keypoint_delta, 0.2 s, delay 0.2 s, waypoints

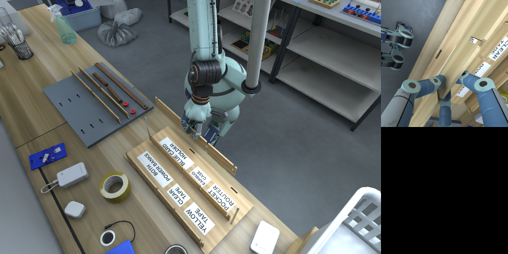R 9 666 518, -14 98 -11, -73 -17 -66, 10, tips 0 -6 145, 14 10 147, -13 10 147. Base. Camera 810, 0 78 63, 100 0 0

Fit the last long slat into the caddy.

R549567443492499493507502506t500515491i497488496m504488496 B500501500
